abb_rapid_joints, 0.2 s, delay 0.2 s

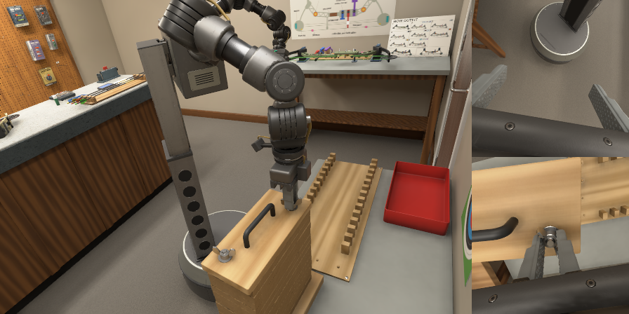R joints 45 119 -88 91 -51 20 117, 87 -768 323, -1 0 -100, 74 67 0, 18. L joints 112 23 -143 88 -39 53 -167, 500 216 345, -44 -30 -85, -57 82 0, 110. Torso joints 863. Base. Camera -152 -1273 785, 20 84 -50, 94 -31 -14
T_ROB_R: MoveAbsJ [44.8,119.2,-88.2,90.6,-50.7,19.9,116.8], vmax, fine, tool0;
T_ROB_R: g_MoveTo 17.6;
T_ROB_L: MoveAbsJ [111.8,22.8,-142.8,87.9,-39.0,53.2,-166.7], vmax, fine, tool0;
T_ROB_L: g_MoveTo 110.0;
Set_torso [863.0];
Set_base [0.0,0.0,0.0];

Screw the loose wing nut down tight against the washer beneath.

T_ROB_R: MoveAbsJ [48.2,118.9,-88.5,90.0,-53.9,18.7,134.0], vmax, fine, tool0;
T_ROB_R: g_MoveTo 0.0;
